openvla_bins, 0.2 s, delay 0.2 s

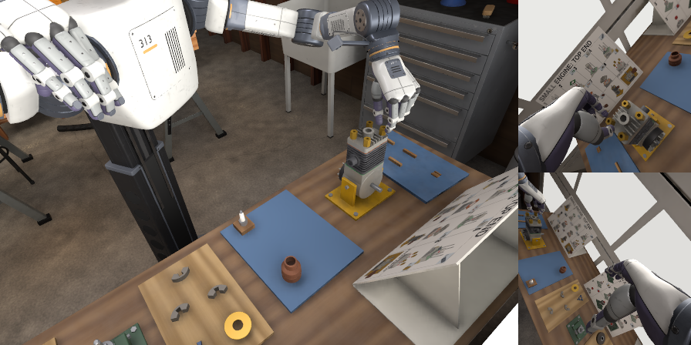R -221 -96 402, 11 74 66, 91 20 -37, 96, tips 15 -12 123, 21 106 124, 4 106 125, -13 107 122, -28 104 102. L 277 -109 741, 10 73 67, -30 -62 72, 9, tips 15 -29 125, 15 -64 126, 7 -43 69, -10 -40 61, -21 -39 55. Base. Camera 668, -10 -74 -67

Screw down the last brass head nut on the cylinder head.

128 128 128 128 128 128 255 128 128 128 128 128 128 128 128 128 128 128 128 128 128 128 128 128 129 122 91 94 24 128 128 128 128 128 128 128 128 129 128 128 129 128 128 129 128 128 128
